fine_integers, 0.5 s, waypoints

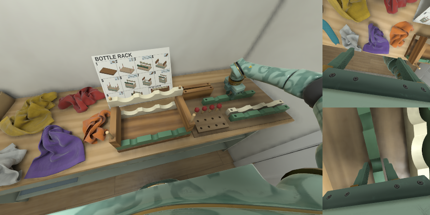R 520 -538 50, 0 -29 -96, -100 -2 0, 38. L 450 457 370, 0 0 -100, 0 -100 0, 110. Base. Camera 139 -15 547, 59 -12 -80, -20 -98 0
52012,-53779,4965,20808,-20431,3113,3767,44990,45710,37037,-31406,-1,-20,11000,0,0,0

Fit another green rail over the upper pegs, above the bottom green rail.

51931,-53743,2837,20822,-20438,3130,3767,44986,45733,37029,-31408,-4,-19,11000,-1,5,0
